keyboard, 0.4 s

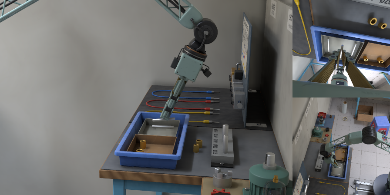R 83 516 1759, -39 92 5, -11 1 -99, 8. Camera 609, 0 25 97, 100 -1 0

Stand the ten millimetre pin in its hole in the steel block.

> d22 r32 s10 k2 l16 x8
